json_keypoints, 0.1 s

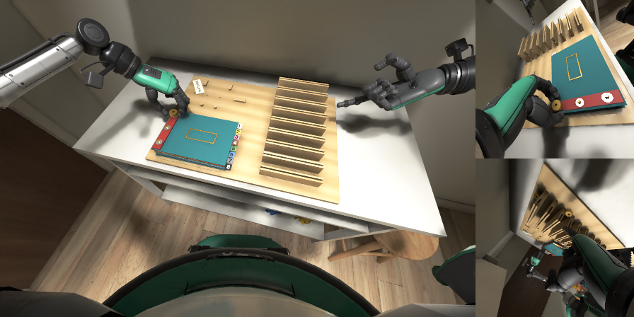R 499 -278 198, 19 95 26, 3 26 -97, 56, tips 17 21 106, 27 143 97, 6 40 64, -10 38 59, -21 38 54. L 505 207 68, -1 1 -100, -11 99 1, 31, tips 15 -22 124, 24 -68 125, 6 -68 125, -10 -43 59, -22 -39 53. Base. Head 1 52. Camera 131 2 446, 49 1 -87, 2 -100 0
{"right": {"points": [475.8, -391.7, 166.7, 497.3, -287.9, 234.4, 499.8, -268.3, 161.5], "thumb": [16.7, 21.2, 106.0], "index": [26.8, 143.2, 97.2], "middle": [5.5, 40.2, 63.9], "ring": [-9.7, 37.7, 59.2], "little": [-21.0, 37.6, 54.1]}, "left": {"points": [506.3, 206.3, 188.2, 502.0, 232.5, 68.5, 507.3, 182.3, 68.0], "thumb": [14.8, -22.3, 124.1], "index": [23.7, -68.2, 125.0], "middle": [5.7, -67.7, 124.7], "ring": [-9.9, -42.7, 58.7], "little": [-21.5, -39.2, 53.2]}, "base": [0.0, 0.0, 0.000], "head": [0.024, 0.915]}

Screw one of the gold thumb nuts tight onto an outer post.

{"right": {"points": [475.8, -392.1, 166.9, 497.4, -288.3, 234.6, 500.0, -268.7, 161.7], "index": [27.2, 143.4, 97.3], "middle": [5.5, 39.9, 64.6], "ring": [-10.0, 37.7, 59.5], "little": [-20.4, 37.5, 54.2]}, "left": {"points": [504.8, 206.5, 188.6, 491.7, 226.9, 68.6, 516.3, 185.2, 68.6], "thumb": [14.9, -24.7, 124.0], "index": [23.7, -69.2, 124.9], "middle": [5.7, -68.5, 124.7], "ring": [-9.9, -39.6, 62.7], "little": [-21.0, -39.1, 56.2]}, "base": [0.1, 0.0, 0.000], "head": [0.025, 0.914]}
